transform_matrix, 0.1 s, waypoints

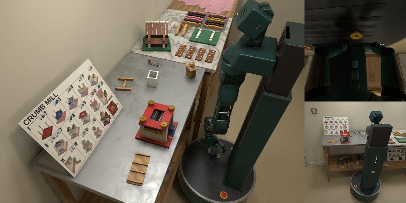R 15 -78 312, -64 4 -77, -44 -84 32, 51, tips 0 -34 153, 30 17 153, -29 17 152. Base. Camera 89 965 1700, 28 -67 -69, -92 -39 0
matrix: 0.626 -0.444 -0.641 0.015 -0.547 -0.836 0.045 -0.078 -0.556 0.323 -0.766 0.312; gripper: 0.051; thumb: 0.000 -0.034 0.153; index: 0.030 0.017 0.153; middle: -0.029 0.017 0.152
base: 0.000 0.000 0.000

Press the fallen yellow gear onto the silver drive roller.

matrix: 0.627 -0.444 -0.641 0.010 -0.547 -0.836 0.044 -0.080 -0.555 0.323 -0.767 0.302; gripper: 0.034; thumb: 0.000 -0.023 0.153; index: 0.020 0.012 0.153; middle: -0.021 0.012 0.152
